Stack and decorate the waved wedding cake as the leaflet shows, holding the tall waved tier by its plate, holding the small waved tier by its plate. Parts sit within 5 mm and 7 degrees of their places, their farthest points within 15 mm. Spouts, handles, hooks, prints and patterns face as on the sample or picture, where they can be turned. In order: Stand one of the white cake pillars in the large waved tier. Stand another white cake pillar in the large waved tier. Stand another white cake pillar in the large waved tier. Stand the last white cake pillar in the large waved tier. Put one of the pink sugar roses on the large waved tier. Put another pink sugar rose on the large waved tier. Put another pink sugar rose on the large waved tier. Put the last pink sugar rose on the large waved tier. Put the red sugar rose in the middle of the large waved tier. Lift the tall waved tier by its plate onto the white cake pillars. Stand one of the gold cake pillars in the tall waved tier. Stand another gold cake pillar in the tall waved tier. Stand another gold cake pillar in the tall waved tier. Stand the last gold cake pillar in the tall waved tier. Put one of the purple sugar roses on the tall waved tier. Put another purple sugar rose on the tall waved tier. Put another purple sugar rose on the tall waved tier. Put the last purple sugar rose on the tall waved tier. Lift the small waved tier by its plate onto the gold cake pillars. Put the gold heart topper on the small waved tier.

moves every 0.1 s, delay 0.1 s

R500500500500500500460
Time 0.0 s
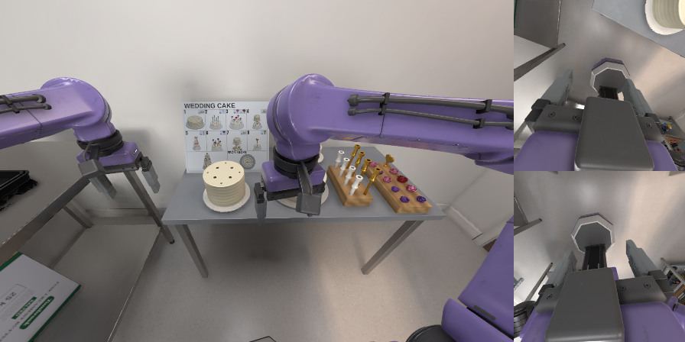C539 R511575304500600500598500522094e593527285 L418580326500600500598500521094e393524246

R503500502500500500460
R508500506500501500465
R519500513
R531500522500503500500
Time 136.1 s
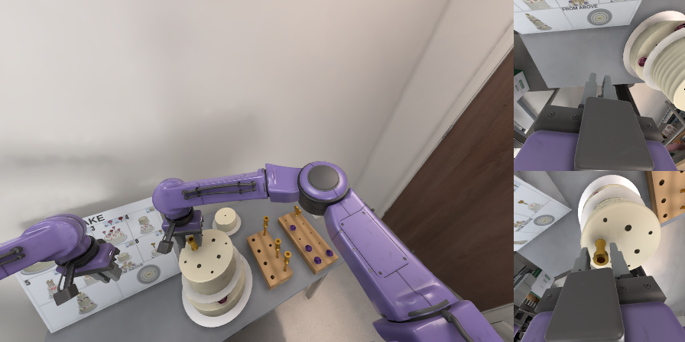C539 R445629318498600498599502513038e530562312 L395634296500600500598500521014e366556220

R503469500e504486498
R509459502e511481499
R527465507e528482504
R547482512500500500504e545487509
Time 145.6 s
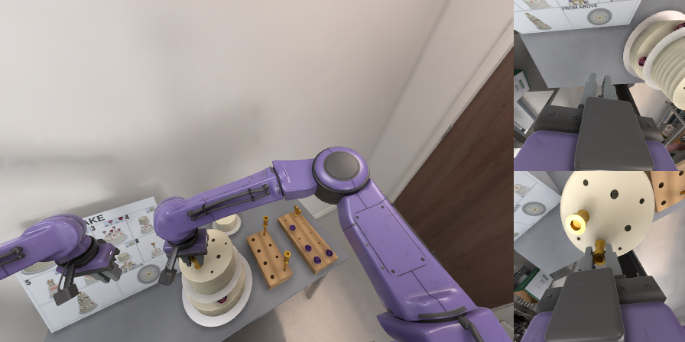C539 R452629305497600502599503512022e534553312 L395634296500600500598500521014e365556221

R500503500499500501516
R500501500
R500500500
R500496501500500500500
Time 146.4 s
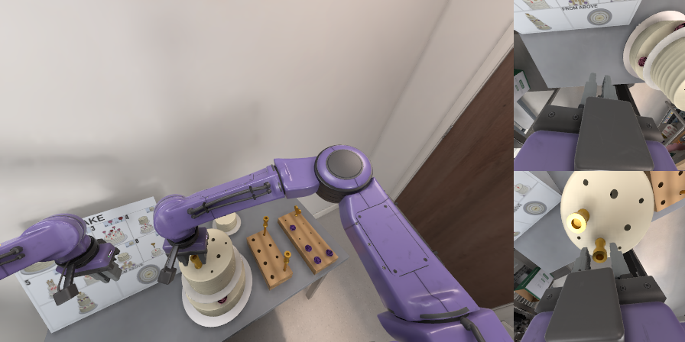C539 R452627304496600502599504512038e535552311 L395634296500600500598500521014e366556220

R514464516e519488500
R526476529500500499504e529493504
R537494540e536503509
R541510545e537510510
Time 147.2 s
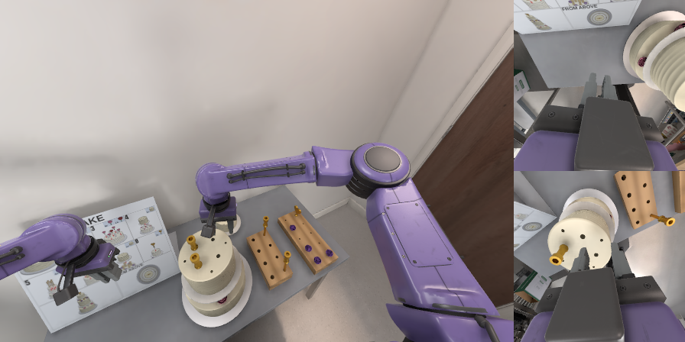C539 R470621324497600501599503512042e554552314 L395634296500600500598500521014e366556220

R539530543e526522505
R539532543e523523504
R538534542500500499500e522524503
R538535541
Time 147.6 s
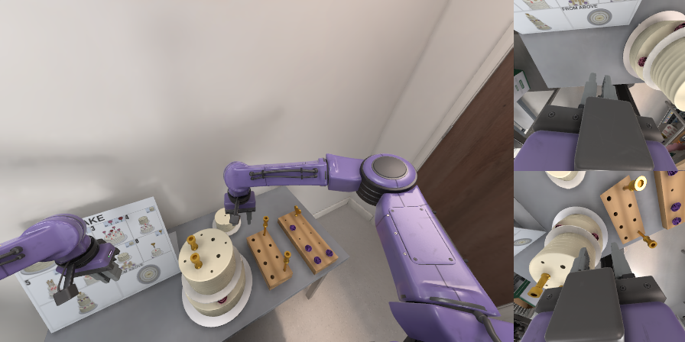C539 R483631339498600501599502512042e563560316 L395634296500600500598500521014e366556220

R537536541500500499500
R536535540500500499500
R534534538e509523501
R530531534e506521501
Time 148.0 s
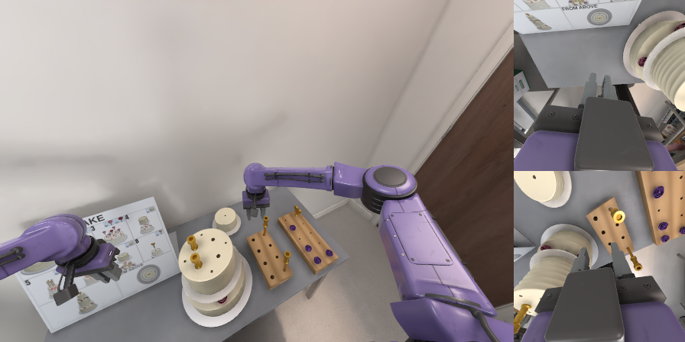C539 R495643353499600500599501512042e569568317 L395634296500600500598500521014e366556220

R522526524e504520501
R513520513
R505512505
hold
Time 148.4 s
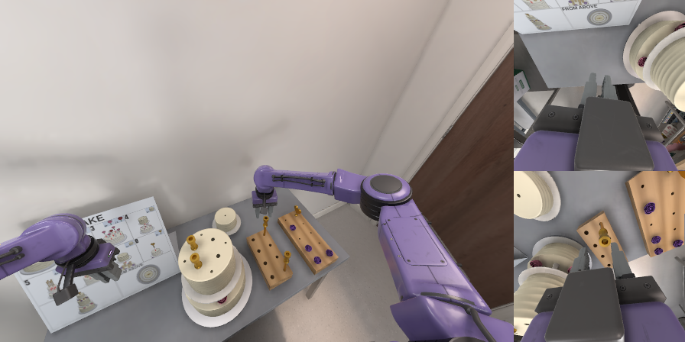C539 R504653362500600500599500512042e571574317 L395634296500600500598500521014e366556220

hold
hold
hold
R504506501
R508513501
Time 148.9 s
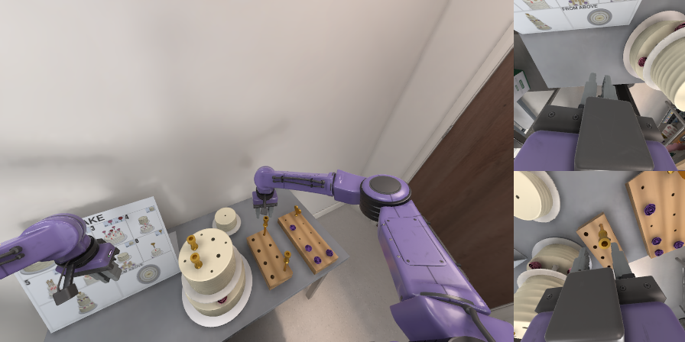C539 R504654363500600500599500512042e571575317 L395634296500600500598500521014e366556220

R509523501
R506528501
R502526501
R501521500
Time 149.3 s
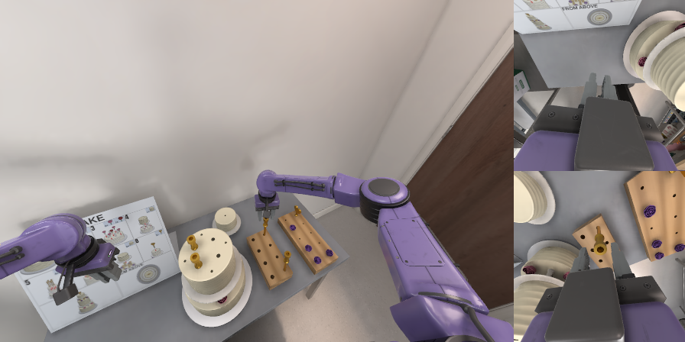C539 R506659363500600500599500512042e571577317 L395634296500600500598500521014e366556220

R500512500
hold
hold
hold
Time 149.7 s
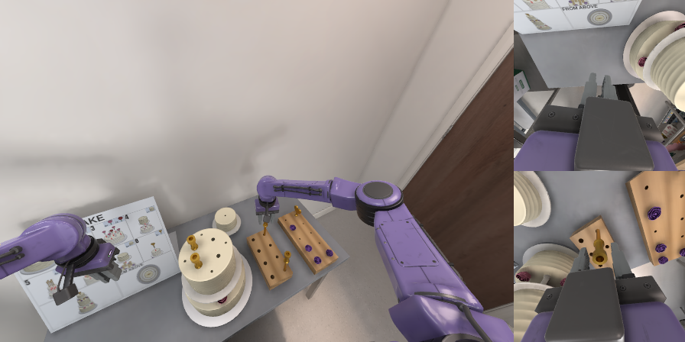C539 R507666363500600500599500512042e570580317 L395634296500600500598500521014e366556220

R500500500500500499460
R500500500500500499460
R500500500500500500472
hold
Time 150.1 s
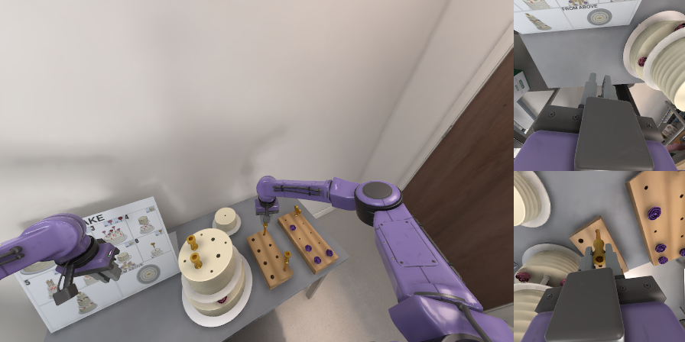C539 R507666363500600500599500512023e569580317 L395634296500600500598500521014e366556220

hold
hold
R500499500
R500493500e500500501
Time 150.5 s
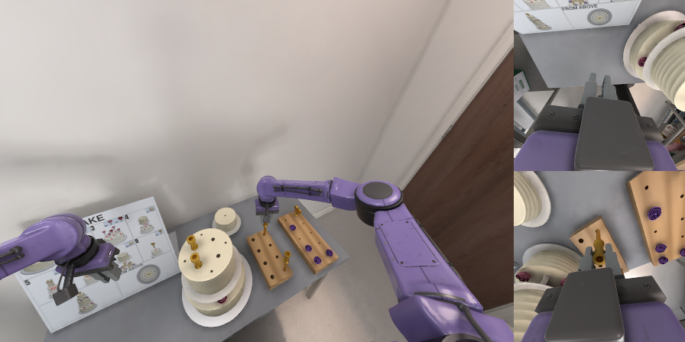C539 R507666363500600500599500512022e570580317 L395634296500600500598500521014e366556220

R500486500e503497500
R500476500
R500468500
R500463500
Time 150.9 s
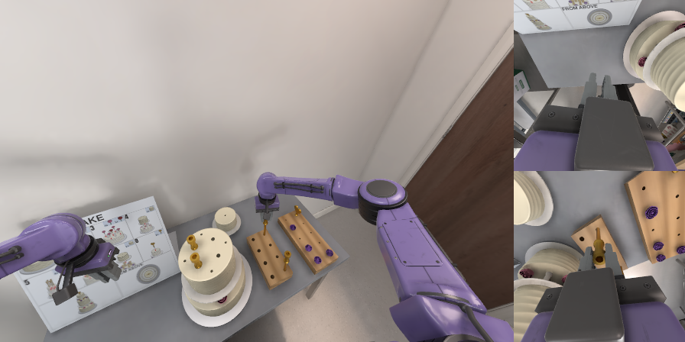C539 R507660363500600500599500512022e571578317 L395634296500600500598500521014e366556220

R499460499
R496456496e504479498
R491450493e502479498
R482447486
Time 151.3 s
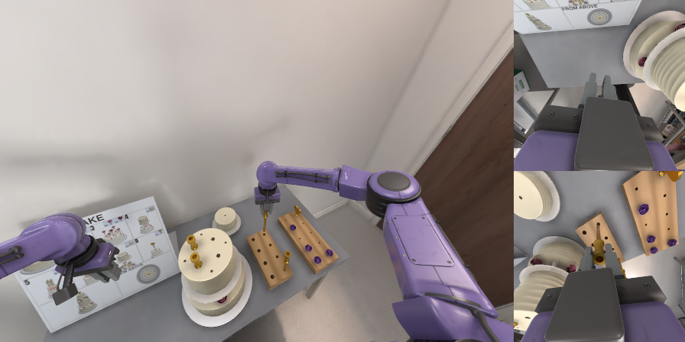C539 R506646363500600500599500512022e573571316 L395634296500600500598500521014e366556220

R474446479
R468447474
R465447472e483471497
R465448472e480471496
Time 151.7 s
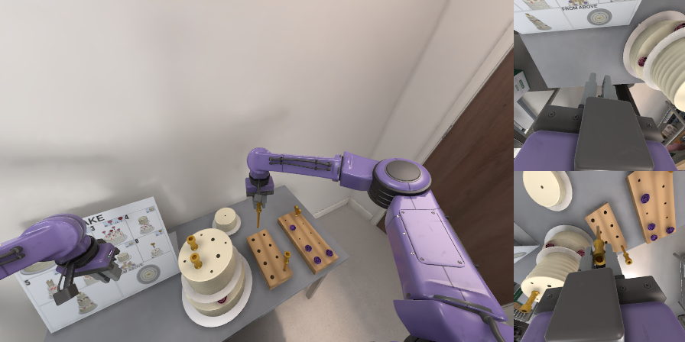C539 R497628356500600501599500512022e571562315 L395634296500600500598500521014e366556220

R465448472e478474496
R466448472e476472494
R466447472e475471492
R466447472e473470490
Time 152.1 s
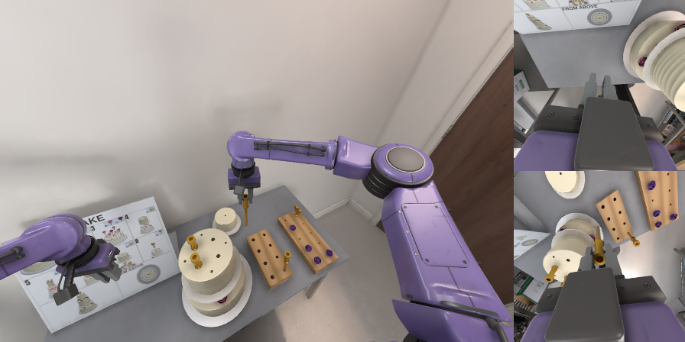C539 R485611346500600500599500512022e564552314 L395634296500600500598500521014e366556220

R465448472e471471488
R463453470e468474487
R460460468e465478486
R457473466e463483486
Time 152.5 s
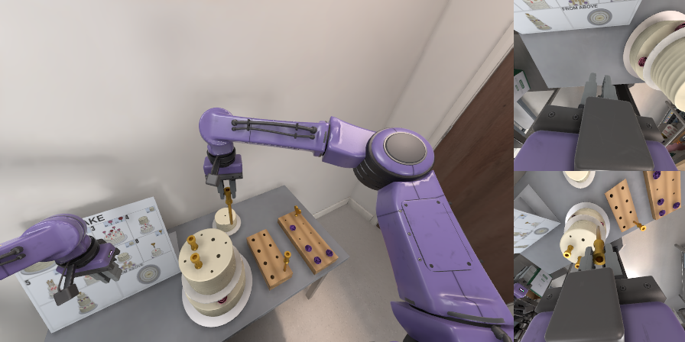C539 R473594336500600500599500512022e554543310 L395634296500600500598500521014e366556221

R458486466e464489488
R468500474e473497493
R481508484
R492509494
